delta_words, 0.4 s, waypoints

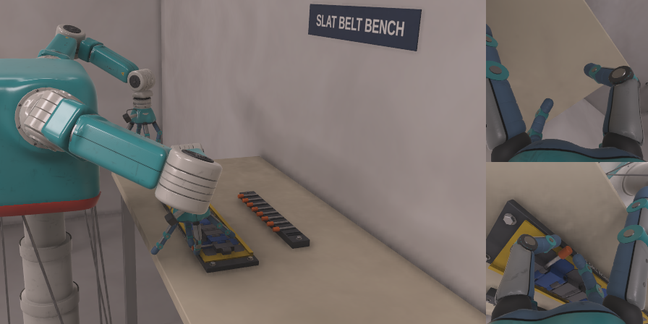R -97 560 1177, 7 100 3, -36 0 93, 27, tips 0 -20 123, 93 0 112, 0 20 123, -94 0 111. L -316 480 1776, 1 100 0, -93 1 -36, 62, tips 0 37 123, 97 0 108, 0 -38 123, -96 0 108. Base. Camera 586, 1 29 96, 100 -3 0

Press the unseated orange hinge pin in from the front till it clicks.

R left 11 up 2 near 12 tipnear 1 cw 1 open 1t500499501i502500498m500501500r498500498 L right 0t500500500i500500500m500500500r500500500
